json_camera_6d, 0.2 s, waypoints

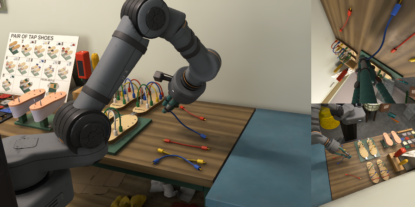R 40 11 1265, -31 39 87, 46 86 -22, 14. Base. Camera 598, -6 -92 -39
{"arm": {"position": [0.040, 0.011, 1.265], "rotation": [0.832, -0.328, 0.448, 0.458, 0.862, -0.219], "gripper": 0.014}, "base": [0.000, 0.000, 0.000]}

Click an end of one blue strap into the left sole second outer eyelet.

{"arm": {"position": [0.023, -0.035, 1.252], "rotation": [0.773, -0.375, 0.511, 0.580, 0.744, -0.331], "gripper": 0.000}, "base": [0.000, 0.000, 0.000]}
